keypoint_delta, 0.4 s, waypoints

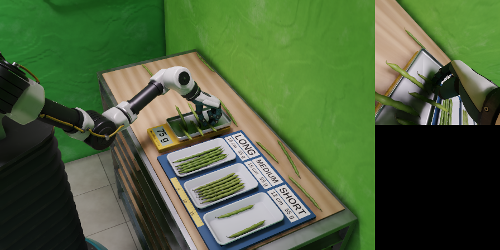R 76 903 1079, 7 98 -19, 94 0 35, 7, tips 15 33 124, 24 55 126, 6 56 125, -10 40 66, -21 39 59. Base. Camera 966, 0 65 76, 100 0 0

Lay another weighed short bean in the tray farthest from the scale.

R512461457502501503485503504t500504499i499500499m500498499r500500498l500500499 B500500500
